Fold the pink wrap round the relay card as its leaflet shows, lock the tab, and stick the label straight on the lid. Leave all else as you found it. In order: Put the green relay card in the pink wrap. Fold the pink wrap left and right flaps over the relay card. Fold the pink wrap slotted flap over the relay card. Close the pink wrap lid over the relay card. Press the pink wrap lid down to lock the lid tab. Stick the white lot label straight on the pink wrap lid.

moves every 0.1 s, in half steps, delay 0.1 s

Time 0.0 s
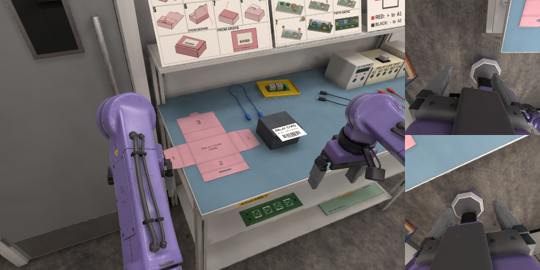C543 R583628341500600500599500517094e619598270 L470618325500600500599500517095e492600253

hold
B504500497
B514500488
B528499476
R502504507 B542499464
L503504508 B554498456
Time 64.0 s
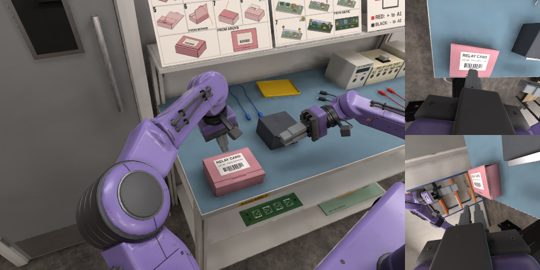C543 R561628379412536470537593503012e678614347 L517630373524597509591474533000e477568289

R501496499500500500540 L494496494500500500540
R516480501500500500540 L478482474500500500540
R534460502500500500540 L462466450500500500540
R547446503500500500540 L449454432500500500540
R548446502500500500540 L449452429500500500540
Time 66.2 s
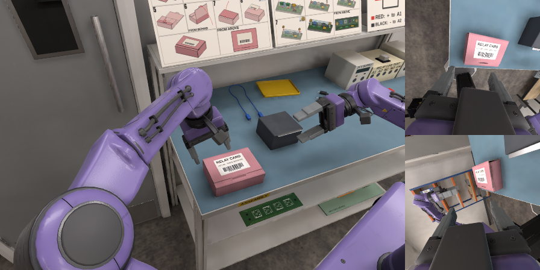C543 R570618380412536470537593502080e680616342 L508621360524597509591474533081e469562275

done
